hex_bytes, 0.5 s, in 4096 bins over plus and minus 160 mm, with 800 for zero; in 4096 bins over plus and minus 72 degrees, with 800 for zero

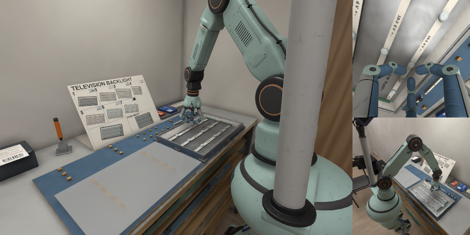R 86 387 893, 0 100 0, -78 0 63, 21, tips 0 -19 132, 17 9 132, -16 9 132. Base. Camera 440, 1 37 93, 100 -1 0

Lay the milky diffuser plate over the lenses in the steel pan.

8008037B7800800800C7B80078685985F83885A79483885A800800800
